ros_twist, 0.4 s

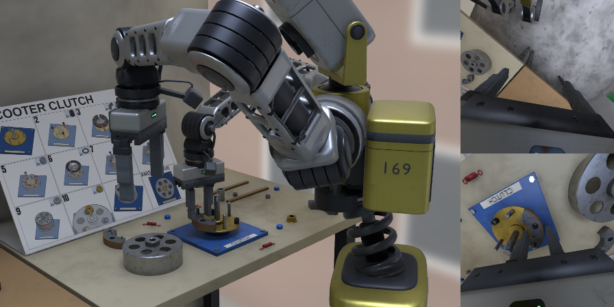R 376 -195 69, 1 0 -100, 66 75 1, 33. L 319 248 297, 0 0 -100, 0 100 0, 110. Base. Camera -77 1138 618, 26 -92 -28, -96 -27 -1

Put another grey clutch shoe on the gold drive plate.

right_twist: {linear: {x: 0.159, y: 0.060, z: 0.076}, angular: {x: 0.00, y: 0.00, z: -0.02}}
right_gripper: {position: 0.036}
left_twist: {linear: {x: 0.000, y: 0.000, z: 0.000}, angular: {x: 0.00, y: 0.00, z: 0.00}}
left_gripper: {position: 0.110}
cmd_vel: {linear: {x: 0.000, y: 0.000}, angular: {z: 0.000}}
